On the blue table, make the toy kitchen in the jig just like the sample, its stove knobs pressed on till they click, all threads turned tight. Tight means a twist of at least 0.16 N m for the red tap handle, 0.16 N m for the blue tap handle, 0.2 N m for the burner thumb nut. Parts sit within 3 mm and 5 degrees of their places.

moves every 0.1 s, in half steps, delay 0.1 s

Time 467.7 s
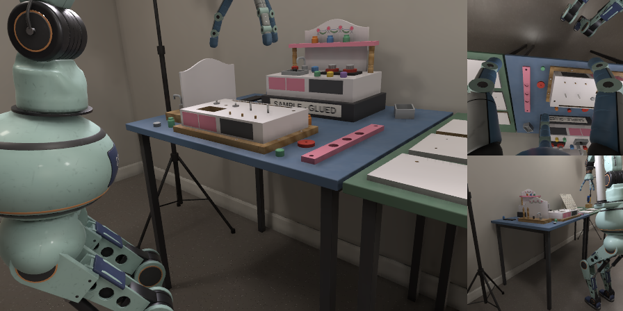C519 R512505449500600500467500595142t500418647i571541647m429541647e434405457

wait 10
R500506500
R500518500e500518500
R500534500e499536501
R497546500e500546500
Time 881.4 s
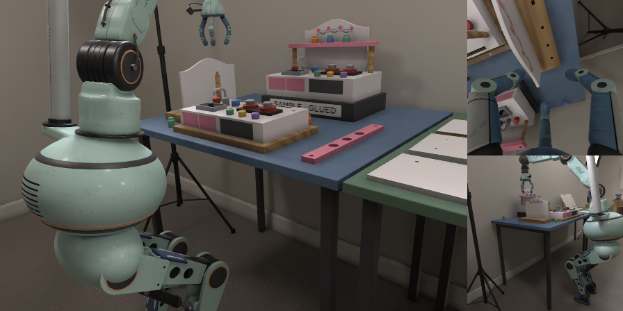C519 R483509612500600500509500600074t500455647i539523647m461522647e453443530

R427496450
R416496441
R411498438
R409498439
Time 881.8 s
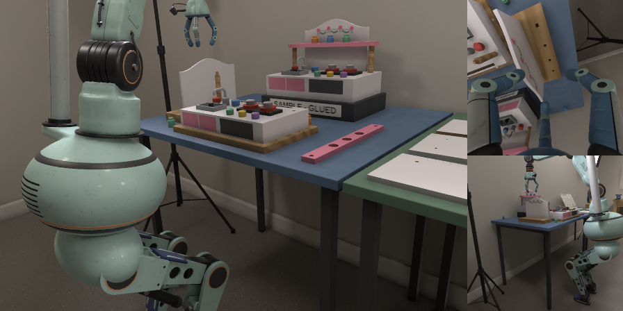C519 R468508602500600501509499600074t500455647i539523647m461522647e446433517

R414498441
R426498448
R437498457
R453498470
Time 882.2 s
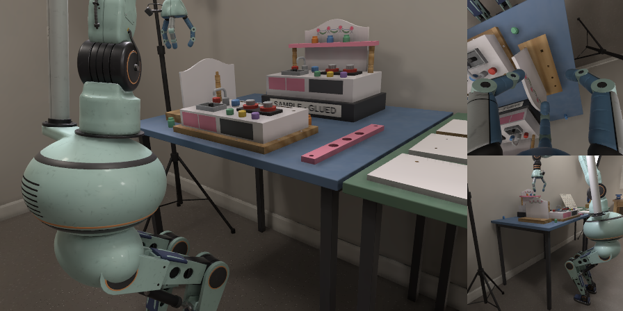C519 R449508589500600501509499600074t500455647i539523647m461522647e441426503

R468500480
R485502489
R496506496
R500506500
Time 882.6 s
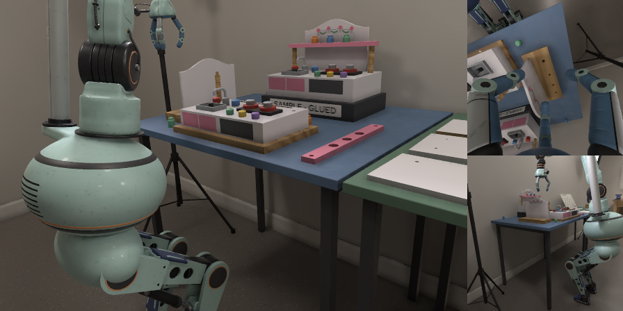C519 R442508584500600501509499600074t500455647i539523647m461522647e440425499

hold
R500502500
hold
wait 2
R489508515500500503500
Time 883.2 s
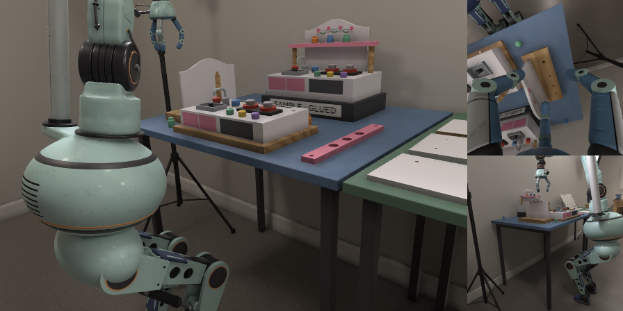C519 R442509584500600500509500600074t500455647i539523647m461522647e440425499

R477516532497500506500
R462526551495500510500
R449536566495500513500
R444540575494500514500
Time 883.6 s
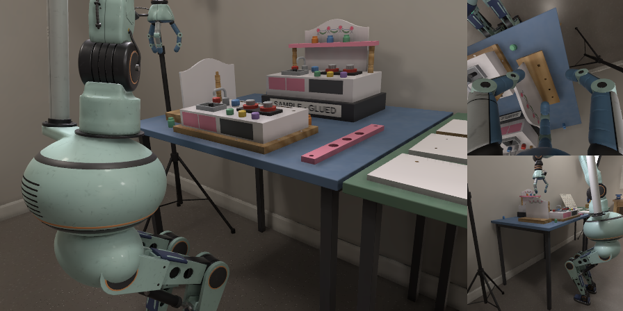C519 R437512590496600498509502600074t500455647i539523647m461522647e440427507

R440542579492500518500
R440544579492500521500
R443542577493500520500
R450536567494500517500
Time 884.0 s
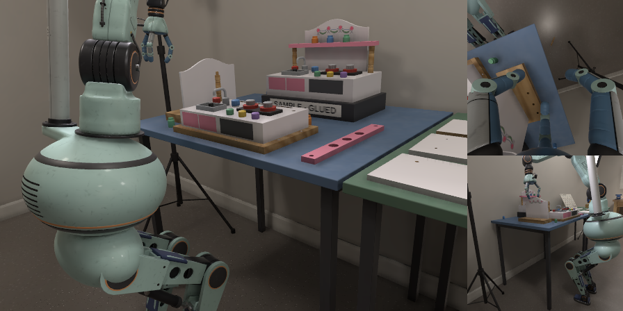C519 R424521607483598492509510599074t500455647i539523647m461522647e437437527

R459530556495500515500
R468522542497500511500
R476516530498500507500
R487512515
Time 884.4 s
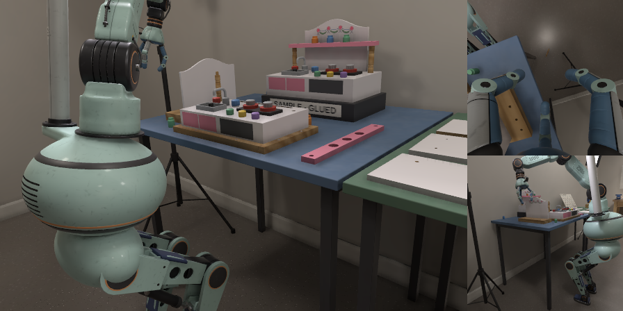C519 R414528619473595487507515599074t500455647i539523647m461522647e435449542

R498508504
R503504500
R500504500
hold
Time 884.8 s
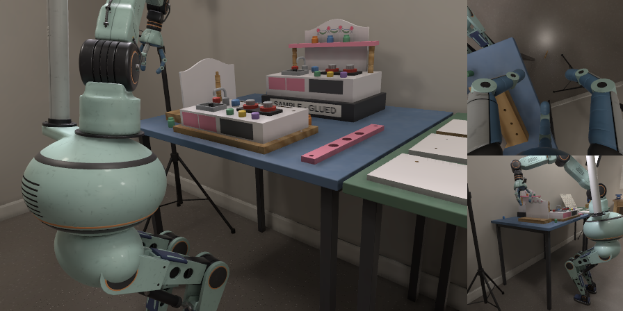C519 R413529621472595487507516599074t500455647i539523647m461522647e434451544

R500502500
hold
hold
hold
R499498499506484500500
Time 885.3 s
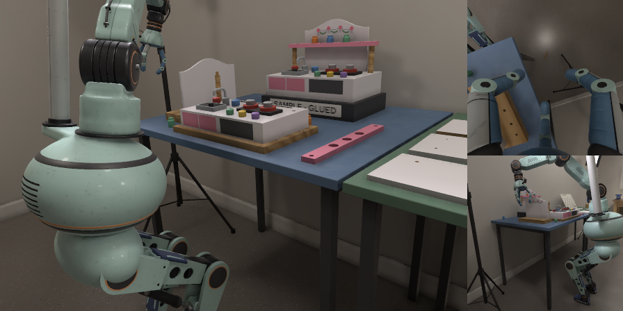C519 R413530621472595487507516599074t500455647i539523647m461522647e434451544

R497496497511464501500
R496494496518444499500
R496494496524426500500
R497494494525416501500
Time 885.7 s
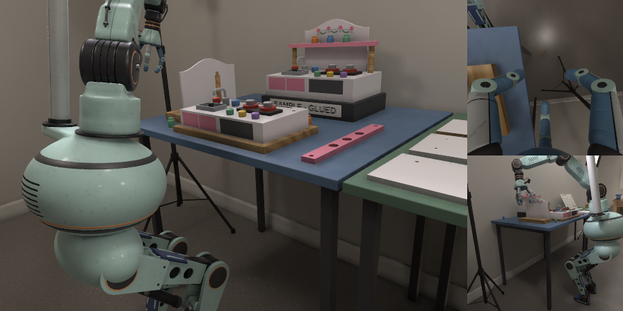C519 R412529621476596489475505597074t500455647i539523647m461522647e434450543

R496494493524412500500
R496494496523408498500
R496494496521410497500
R495494494520408495500
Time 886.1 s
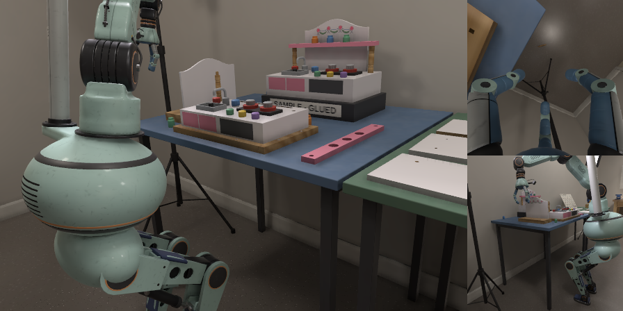C519 R412528619483598492419491559074t500455647i539523647m461522647e432447540

R495494494517408495500
R495494494516406494500
R497494494514408495500
R497494494513410494500
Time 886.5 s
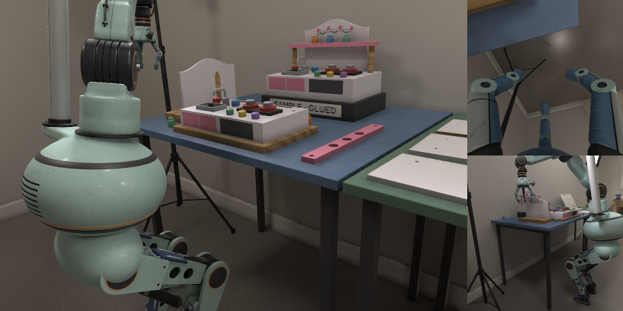C519 R411527618491599496401490490074t500455647i539523647m461522647e430444537

R496494496510412491500
R495494494508420490500
R496496496505434493500
R499496496504448496500
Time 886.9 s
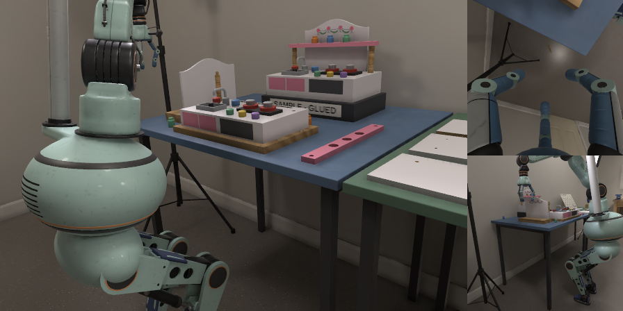C519 R410525617498600499425498434074t500455647i539523647m461522647e429442535

R497498497503464497500
R499500499500482497500
R500504500
R500506500500500500500
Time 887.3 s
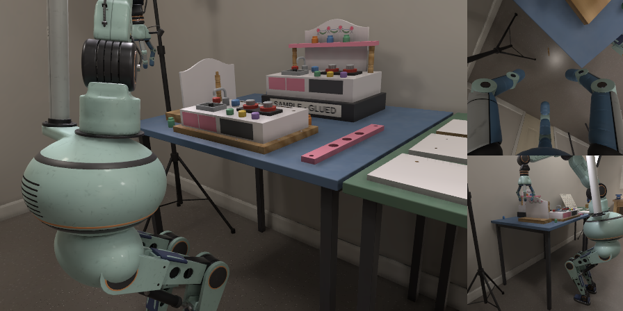C519 R410525617500600500442500418074t500455647i539523647m461522647e428441534

R500506500
hold
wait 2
B499501500
B497505502
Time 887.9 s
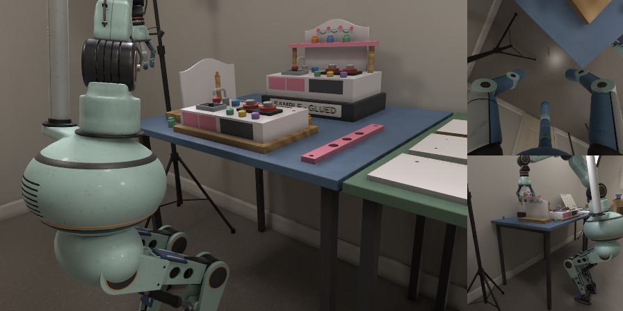C519 R410526617500600500442500418074t500455647i539523647m461522647e428441534

B494511503
B491517505
B488522506
B486527508
